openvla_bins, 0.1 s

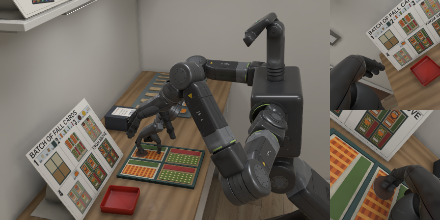R -64 173 1581, 9 89 45, -96 -4 28, 61, tips 15 8 124, 24 85 125, 6 85 125, -10 41 66, -22 39 59. L -35 67 1070, 3 88 47, 96 10 -25, 96, tips 15 12 123, 21 -106 124, 4 -106 125, -13 -107 122, -28 -104 102. Base. Camera 1725, -3 -88 -47

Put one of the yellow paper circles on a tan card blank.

126 118 136 128 128 128 164 128 128 128 128 128 128 128 128 128 128 128 128 128 128 128 128 128 128 128 128 128 255 128 128 128 128 128 128 128 128 128 128 128 128 128 128 128 128 128 128
